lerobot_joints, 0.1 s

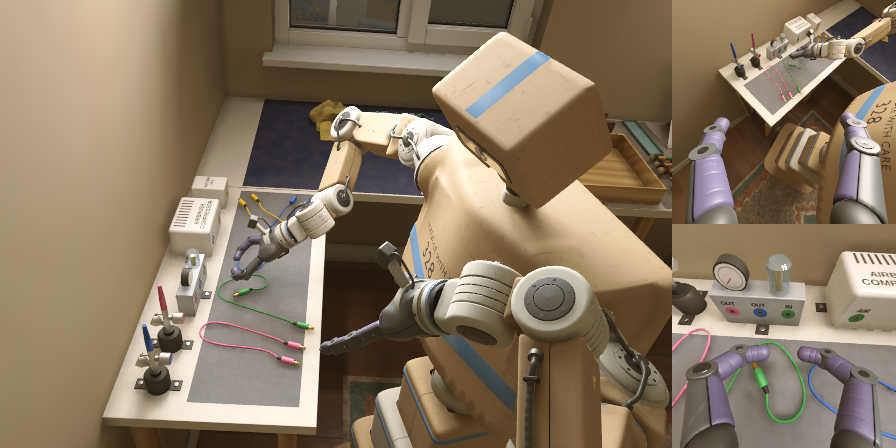R joints 28 71 -75 129 29 -65 160, 412 -389 60, 76 -19 -62, -25 -97 -1, 28, tips 0 -23 130, 0 22 131. L joints 109 41 -41 142 -78 26 -114, 269 87 388, 24 -66 -71, -85 -50 18, 126, tips 0 75 146, 0 -74 147. Torso joints 483. Base. Camera 471 553 945, -24 -74 -63, -96 26 6
{"right_j1.pos": 27.9, "right_j2.pos": 70.6, "right_j3.pos": -75.5, "right_j4.pos": 129.2, "right_j5.pos": 29.3, "right_j6.pos": -65.4, "right_j7.pos": 159.7, "right_grip.pos": 22, "right_thumb_x.pos": 0.0, "right_thumb_y.pos": -23.0, "right_thumb_z.pos": 129.9, "right_index_x.pos": 0.0, "right_index_y.pos": 21.8, "right_index_z.pos": 130.7, "left_j1.pos": 109.0, "left_j2.pos": 40.9, "left_j3.pos": -41.3, "left_j4.pos": 141.5, "left_j5.pos": -78.1, "left_j6.pos": 26.0, "left_j7.pos": -114.3, "left_grip.pos": 100, "left_thumb_x.pos": 0.0, "left_thumb_y.pos": 74.6, "left_thumb_z.pos": 146.0, "left_index_x.pos": 0.0, "left_index_y.pos": -74.1, "left_index_z.pos": 146.5, "t1.pos": 483.4, "forward.pos": 0.0, "left.pos": 0.0, "turn_left.pos": 0.0}

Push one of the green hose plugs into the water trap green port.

{"right_j1.pos": 26.2, "right_j2.pos": 73.9, "right_j3.pos": -76.3, "right_j4.pos": 129.9, "right_j5.pos": 28.5, "right_j6.pos": -58.2, "right_j7.pos": 159.0, "right_grip.pos": 22, "right_thumb_x.pos": 0.0, "right_thumb_y.pos": -22.9, "right_thumb_z.pos": 129.9, "right_index_x.pos": 0.0, "right_index_y.pos": 21.9, "right_index_z.pos": 130.6, "left_j1.pos": 109.0, "left_j2.pos": 40.9, "left_j3.pos": -41.3, "left_j4.pos": 141.6, "left_j5.pos": -78.1, "left_j6.pos": 26.0, "left_j7.pos": -114.3, "left_grip.pos": 100, "left_thumb_x.pos": 0.0, "left_thumb_y.pos": 74.6, "left_thumb_z.pos": 146.0, "left_index_x.pos": 0.0, "left_index_y.pos": -74.1, "left_index_z.pos": 146.5, "t1.pos": 483.4, "forward.pos": -0.1, "left.pos": 0.0, "turn_left.pos": 0.0}
